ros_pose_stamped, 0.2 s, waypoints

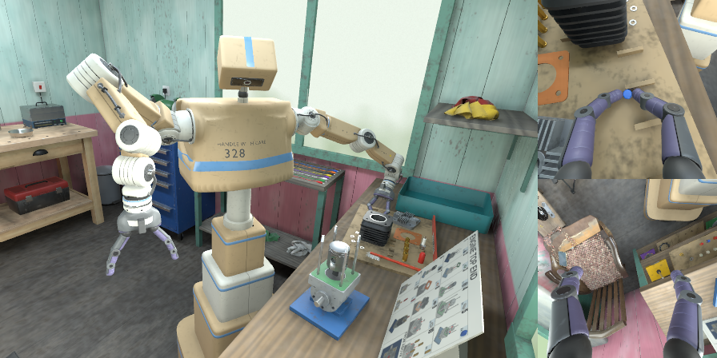R 372 -414 1042, 0 0 -100, 0 100 0, 126, tips 0 -74 146, 0 74 147. L 202 601 873, 28 -62 -73, -91 -40 -1, 13, tips 0 15 146, 0 -14 147. Base. Camera 1056 -476 1519, -81 47 -36, 48 87 6
right_pose: {position: {x: 0.3719, y: -0.4142, z: 1.0423}, orientation: {x: 0.000, y: -1.000, z: 0.000, w: 0.001}}
right_gripper: {position: 0.1261}
right_thumb: {thumb_x: 0.0000, thumb_y: -0.0744, thumb_z: 0.1461}
right_index: {index_x: 0.0000, index_y: 0.0737, index_z: 0.1467}
left_pose: {position: {x: 0.2016, y: 0.6012, z: 0.8732}, orientation: {x: 0.780, y: -0.509, z: 0.307, w: 0.197}}
left_gripper: {position: 0.0128}
left_thumb: {thumb_x: 0.0000, thumb_y: 0.0149, thumb_z: 0.1461}
left_index: {index_x: 0.0000, index_y: -0.0145, index_z: 0.1470}
base: {forward: 0.0000, left: 0.0000, turn_left: 0.000}

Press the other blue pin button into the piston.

right_pose: {position: {x: 0.3718, y: -0.4143, z: 1.0423}, orientation: {x: 0.000, y: -1.000, z: 0.000, w: 0.001}}
right_index: {index_x: 0.0000, index_y: 0.0736, index_z: 0.1468}
left_pose: {position: {x: 0.2016, y: 0.6013, z: 0.8733}, orientation: {x: 0.780, y: -0.509, z: 0.307, w: 0.197}}
left_gripper: {position: 0.0046}
left_thumb: {thumb_x: 0.0000, thumb_y: 0.0099, thumb_z: 0.1461}
left_index: {index_x: 0.0000, index_y: -0.0085, index_z: 0.1470}
